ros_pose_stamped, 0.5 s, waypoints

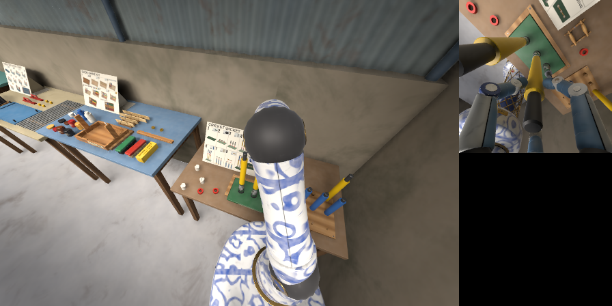R 466 10 328, -2 2 -100, 0 -100 -2, 32, tips 0 -23 146, 19 12 146, -22 13 146. Base. Camera 19 153 917, 66 2 -75, 2 -100 0
pose: {position: {x: 0.4658, y: 0.0102, z: 0.3281}, orientation: {x: -1.000, y: -0.002, z: 0.009, w: 0.011}}
gripper: {position: 0.0318}
thumb: {thumb_x: 0.0000, thumb_y: -0.0235, thumb_z: 0.1459}
index: {index_x: 0.0188, index_y: 0.0116, index_z: 0.1456}
middle: {middle_x: -0.0224, middle_y: 0.0134, middle_z: 0.1461}
base: {forward: 0.0000, left: 0.0000, turn_left: 0.000}

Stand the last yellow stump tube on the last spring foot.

pose: {position: {x: 0.4658, y: 0.0102, z: 0.3581}, orientation: {x: -1.000, y: -0.002, z: 0.009, w: 0.011}}
gripper: {position: 0.0607}
thumb: {thumb_x: 0.0000, thumb_y: -0.0387, thumb_z: 0.1462}
index: {index_x: 0.0321, index_y: 0.0188, index_z: 0.1461}
middle: {middle_x: -0.0332, middle_y: 0.0193, middle_z: 0.1461}
base: {forward: -0.0005, left: -0.0004, turn_left: 0.000}
